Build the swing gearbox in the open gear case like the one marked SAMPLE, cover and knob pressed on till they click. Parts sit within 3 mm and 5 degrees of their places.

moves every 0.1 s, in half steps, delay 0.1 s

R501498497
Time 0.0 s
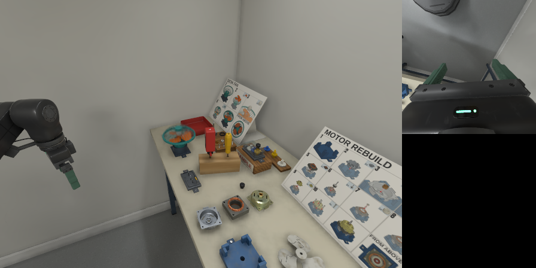C532 R392612364500600500427500568110e373571275

R501494497
R500486496e500488500
R500476496e499474498
R499464498e499464498
R499454498e500460500
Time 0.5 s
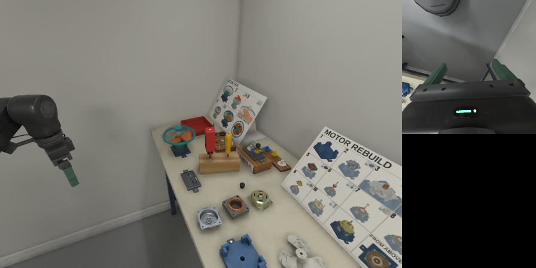C532 R392608364500600500427500568110e373569275

R501446497e501458502
R501448497e500458500
R501452497e500458500
R500456496e500458500
R500458496e499458498
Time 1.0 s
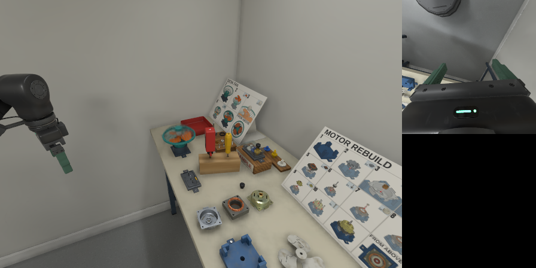C532 R392594364500600500427500568110e373557276

R501458497e500458500
R501456497e500458500
R501456497e500458500
R500458496e499458498
R500460496e499458498
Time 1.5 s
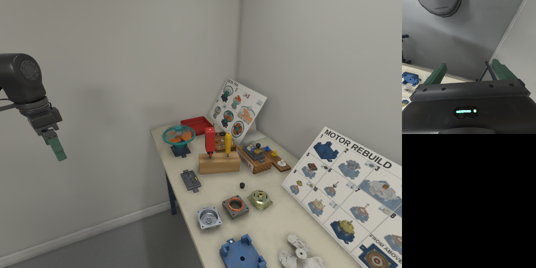C532 R392583364500600500427500568110e373545276

R501458497e500460500
R501458497e500460500
R501458497e500460500
R498458496e500458500
R498462496e499458498
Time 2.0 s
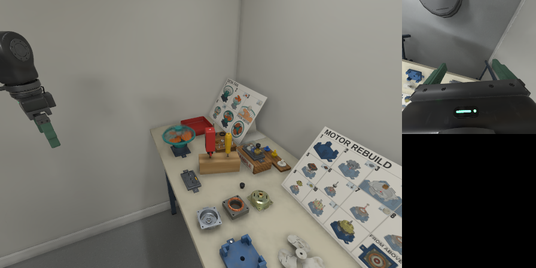C532 R392572364500600500427500568110e373534276

R501472497e500460496
R503484496e501476497
hold
hold
hold
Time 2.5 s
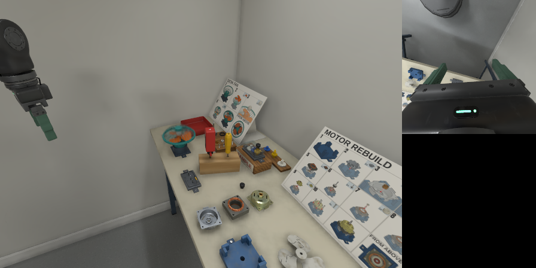C532 R392567364500600500427500568110e373526275

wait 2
B501501499
B505503497
B512506494
B519510490
B525513487
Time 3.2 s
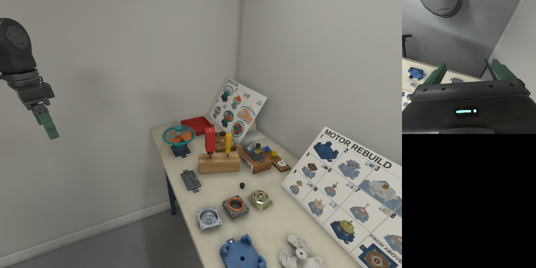C532 R394567366500600500427500569110e374526278

B531516483
B537519480
B542522478
B547525475
B551526473
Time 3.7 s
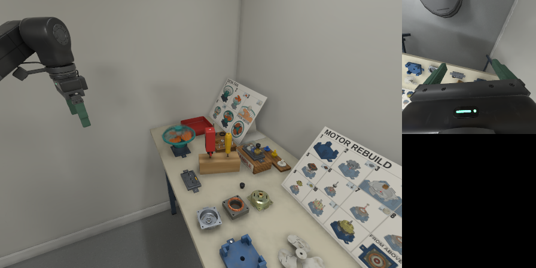C532 R410567384500600500432500574110e384526297

B555528471
B558529469
B560530468
B561531468
B562532467
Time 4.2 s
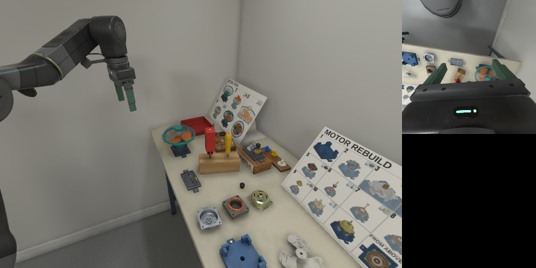C532 R439567411500600500441500581110e403526327

B562532467
B562531467
B560530468
B558529469
B555528470
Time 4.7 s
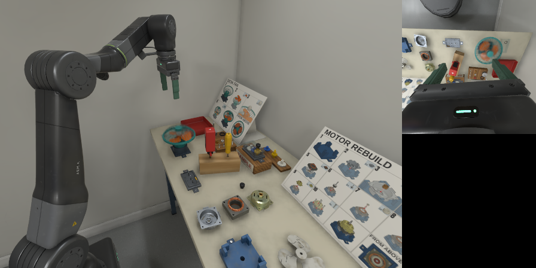C532 R474567436500600500452500588110e428526358

B552527472
R497498497 B548525475
B543522477
B538520479
B533517483
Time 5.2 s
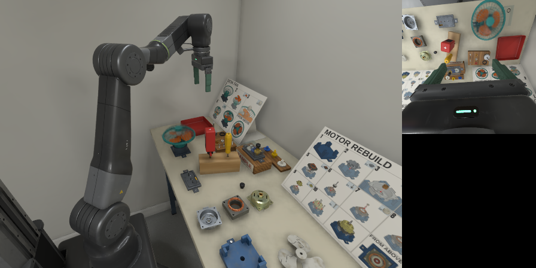C532 R505567454500600500461500592110e451526380

B527514486
B520511489
B513507492
B507504496
hold
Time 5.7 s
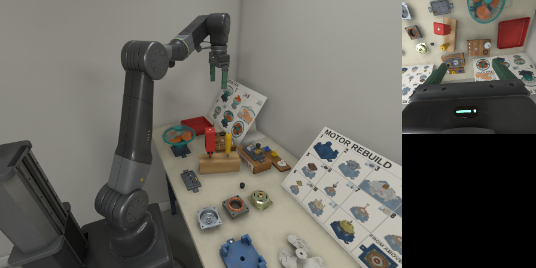C532 R521567461500600500466500594110e463526390

hold
hold
hold
R502502497500500500460
R508506493500500500460
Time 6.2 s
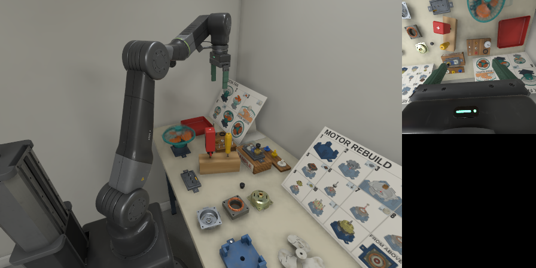C532 R521567461500600500466500594110e463526391

R517514487500500500460
R529524484
R543536479500500500460
R555548473500500500460
R564554470501500498460
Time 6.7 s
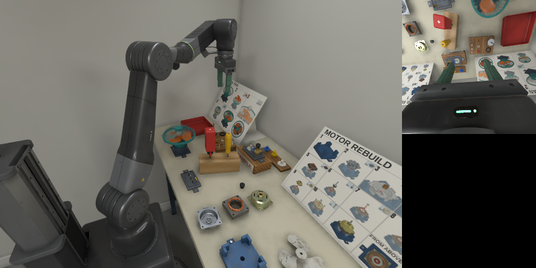C532 R528573458500600499466501594070e466527391

R568558468
R568560468
R568560468
R568560468
R569558467
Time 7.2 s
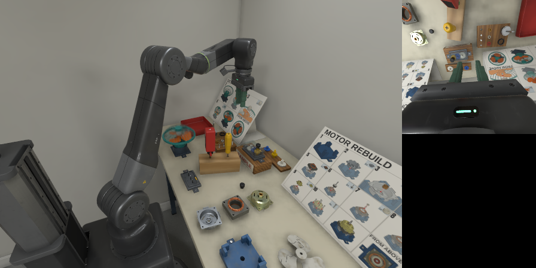C532 R547590451500600500466500594030e476530391

R569560467
R568560468
R568560468
R568560468
R568560468
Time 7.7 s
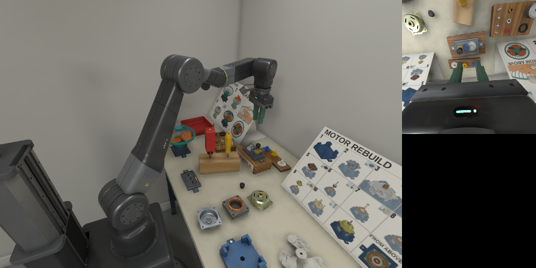C532 R567607443500600500466500594030e489538393

R568560468
R568560468
R567560470
R563556472
R557550473
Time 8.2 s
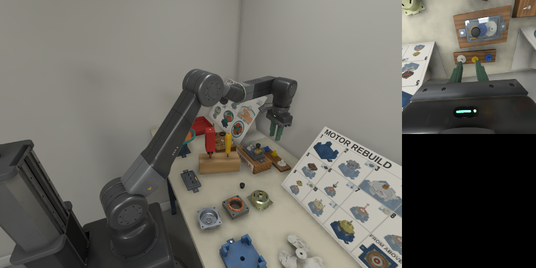C532 R586624435500600500466500594030e504549395

R544540478
R531530485
R516520492
R506512495
hold
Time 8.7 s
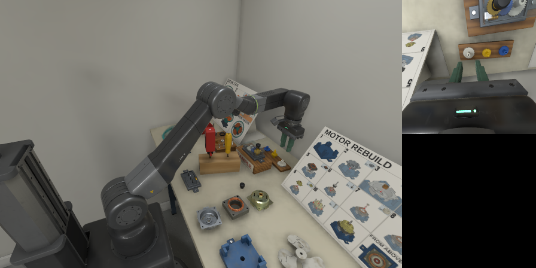C532 R597635430500600500466500594030e513559395

hold
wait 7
R498498496
hold
hold
R498498499
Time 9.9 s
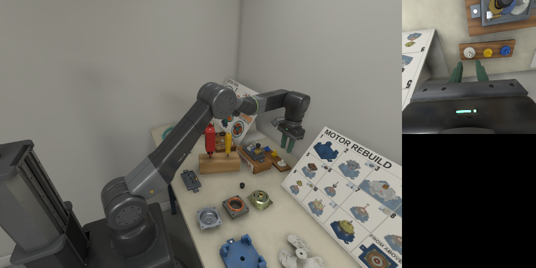C532 R598636429500600500466500594030e513559395

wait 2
R497506498
R496516499
R497530500
R497542500
R498550499
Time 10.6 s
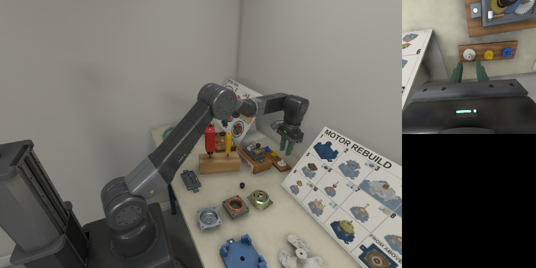C532 R597641430500600500466500594030e513560396

R498552499
R498544499
R497532498
R498522499
R498516499
